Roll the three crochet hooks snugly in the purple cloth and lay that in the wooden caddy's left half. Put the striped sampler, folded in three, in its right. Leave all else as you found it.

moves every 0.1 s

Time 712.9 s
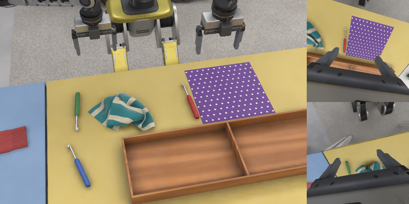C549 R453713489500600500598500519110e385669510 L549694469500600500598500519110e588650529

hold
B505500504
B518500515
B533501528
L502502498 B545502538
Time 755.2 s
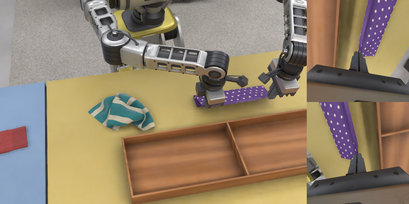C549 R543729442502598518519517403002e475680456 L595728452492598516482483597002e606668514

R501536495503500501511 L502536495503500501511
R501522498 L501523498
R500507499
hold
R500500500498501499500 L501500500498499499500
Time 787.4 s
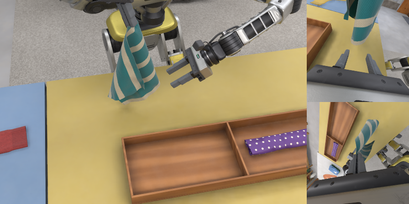C549 R486657453532594488423533554003e409637485 L513719462418554485482500598051e612680518

hold
hold
hold
hold
hold
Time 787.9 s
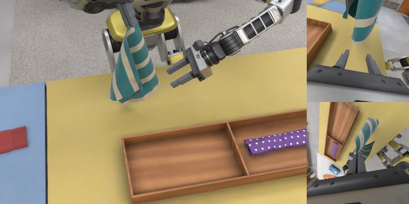C549 R486657453532594488423533554003e409637485 L513719462418554485482500598051e612680518

hold
hold
hold
hold
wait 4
L496493485500503500497
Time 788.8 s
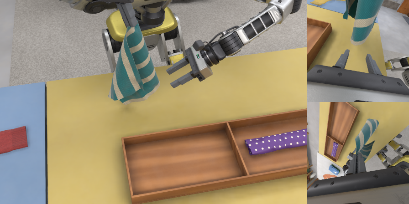C549 R486657453532594488423533554003e409637485 L513719462418554485482500598051e612680518

L491485471500506500495
L488482467500507500500
L488483468500506500500
R500500500 L486486473500505500500
L482490480500504500500
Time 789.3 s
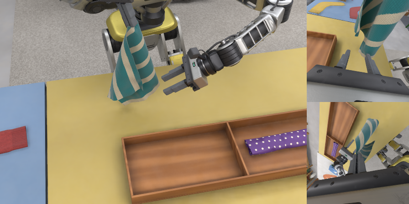C549 R486657453532594488423533554003e409637485 L507710446416554495493500600046e599681505

L477494488
L474498494499501500497
L475500497499500500497
L476501498
L478501499e486495493
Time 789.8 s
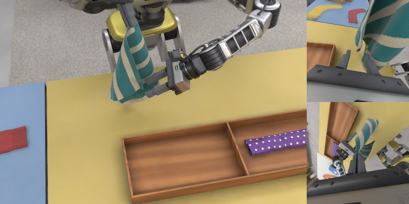C549 R486657453532594488423533554003e409637485 L494709442416554496495500600043e588680498

L481500499
L489499499
hold
hold
L500500500500500500460
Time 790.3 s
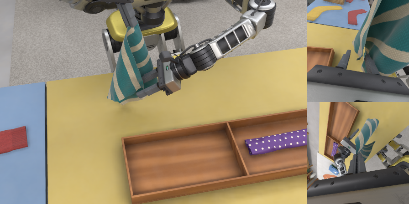C549 R486657453532594488423533554003e409637485 L488709442416554496495500600043e585679496

L500500500500500500460
L500500500500500500474
hold
hold
hold
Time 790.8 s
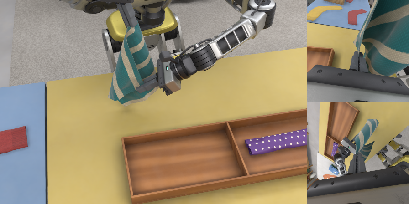C549 R486657453532594488423533554003e409637485 L488709442416554496495500600002e585679496

hold
hold
hold
hold
hold
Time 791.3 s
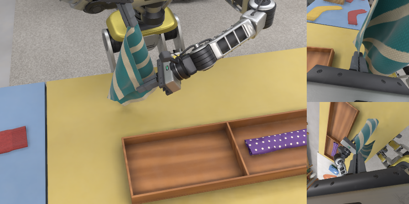C549 R486657453532594488423533554003e409637485 L488709442416554496495500600002e585679496

R498499498501495501500 L505498500500499498500
R496499497501489503500 L509496499499499496500
R496499496501486504500 L512495499498498495500
R495498494501483505500 L513494500498498493500
R494498493501479507500 L516491499497497492500
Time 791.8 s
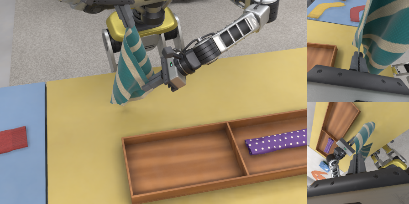C549 R484657451528596496411527538003e412637482 L493707442421561492493503600002e587674498

R493499492500475508500 L519489498497497490500
R492500490499471509500 L522486499497496489500
R491501488498467511500 L525483499496496487500
R492502487495462511500e519493496 L527480498495495485500
R493503486493459511500e516488503 L527476498495494484500
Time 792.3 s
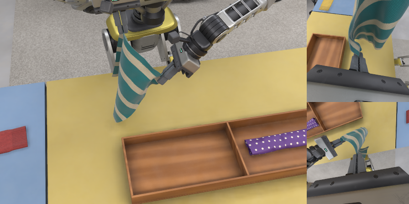C549 R480657445509600504402509480003e421636477 L506698441437576482487513598002e589659504

R493503485491457510500e511491503 L527474499496494483500
R494505484490455510500e504493505 L526473498496494483500
R495508484489456508500e496498504 L524472498496494483500
R497508486488458505500e489505501 L523471498496495484500
R498508487488460503500e484510499 L520472498496495485500
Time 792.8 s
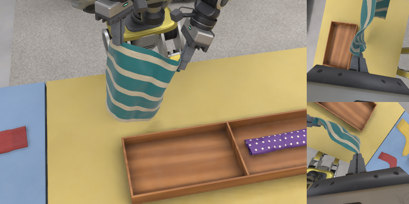C549 R477660436495599485448485416003e422634478 L520683440466589470482526595002e585642511

R500509487488464501500e482512498 L516474498496495486500
R501508489490469500500 L513477499497496488500
R502507491492473499500 L511480499498497489500
R503507492493477498500 L509483498498497491500
R502506494494481498500 L506485499498497493500
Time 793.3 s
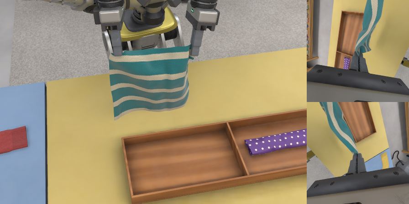C549 R477665431509594468501468405003e413641477 L527671439489592463482535592002e577633515

R502505495496485499500 L505488499499498494500
R503504494496488499500 L505490497498499495500
R509501483494493498500 L509494484495499496500
R514499472493498498500 L514497472493499498500e495503495
R517499466492500498500 L517500466492500499500
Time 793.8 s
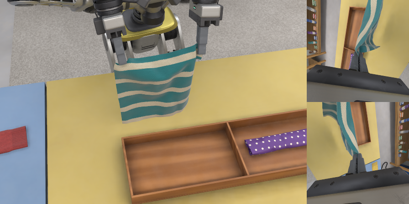C549 R481666423518590460517457411003e412644475 L532666433498590457483542589002e573632514

R517499465491500498500 L517499465491500499500
R517498466491500498500 L517498466491500498500
R517498466491501498500 L517498466491500498500
R517498466491500498500 L517498466491500498500
R517498466491500498500 L517498466491500498500
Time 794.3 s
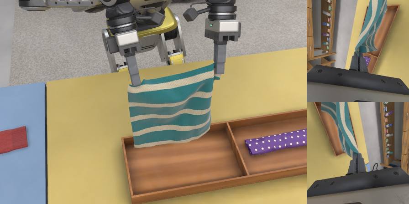C549 R491665404521582446516443419002e422645469 L541665413500582443484557581002e571638508

R517498466491500498500 L516498466491500498500
R517498467492500498500 L516498466491500498500
R516498469492500498500 L516498468491500498500
R514498472492500499500 L514498471492500499500
R509498481494500499500 L509498481494500499500
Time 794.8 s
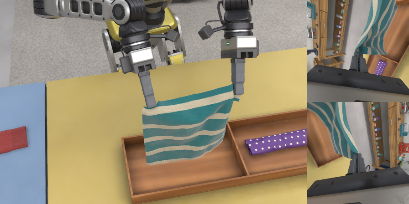C549 R499664387523573436514432428002e432646464 L549664397503573432486568572002e565647500

R504499491 L504499491
hold
hold
hold
R500500500 L500499500
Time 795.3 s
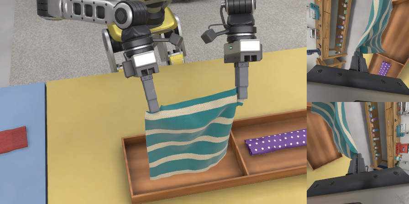C549 R500664383524570433514429430002e434647463 L551664393503570429487571570002e563648499

hold
hold
hold
hold
hold
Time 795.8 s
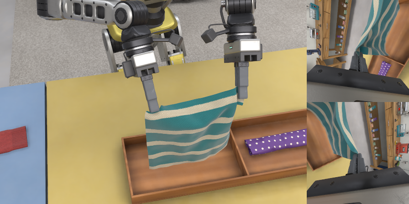C549 R500664383524570433513429430002e434647463 L551664393503570429487571570002e563648499

hold
hold
hold
hold
hold
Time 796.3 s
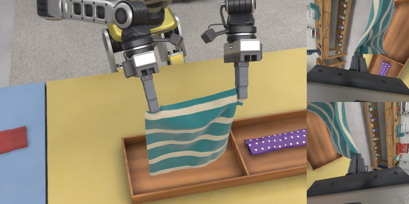C549 R500664383524570433513429430002e434647463 L551664393503571429487571570002e563648499

hold
hold
hold
hold
hold
